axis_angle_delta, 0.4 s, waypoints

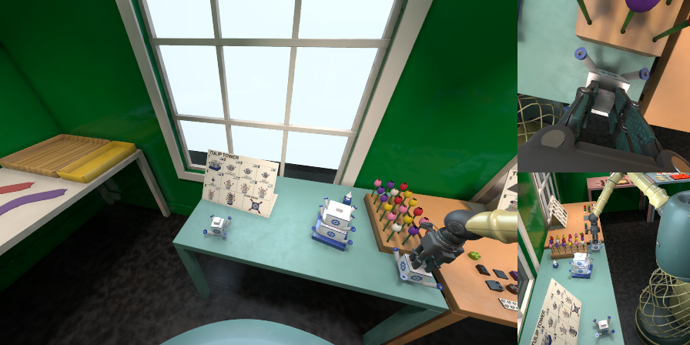R 612 -470 117, 0 1 -100, -2 -100 -1, 28. Base. Camera 134 22 794, 76 21 -61, 27 -96 0

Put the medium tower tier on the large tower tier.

position: 2.6 6.0 12.6; rotation: -0.07 -0.13 -0.99 2.4; gripper: 1.6
base: 0.0 0.0 0.0
